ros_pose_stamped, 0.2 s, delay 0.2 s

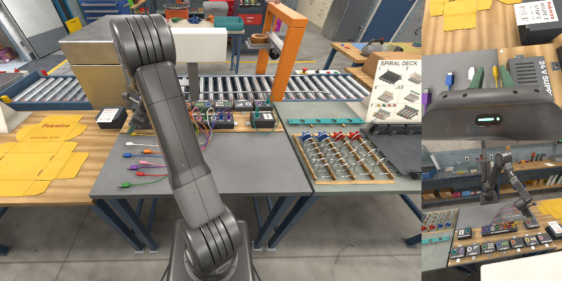R 540 368 903, -1 64 -77, 100 2 0, 36. Base. Head 0 45. Camera -87 2 1452, 71 0 -71, 0 -100 0
pose: {position: {x: 0.5401, y: 0.3682, z: 0.9028}, orientation: {x: -0.660, y: -0.669, z: -0.238, w: 0.245}}
gripper: {position: 0.0358}
base: {forward: 0.0000, left: 0.0000, turn_left: 0.000}
head: {pan: 0.001, tilt: 0.784}

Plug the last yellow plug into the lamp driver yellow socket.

pose: {position: {x: 0.5402, y: 0.3690, z: 0.8901}, orientation: {x: -0.658, y: -0.672, z: -0.236, w: 0.246}}
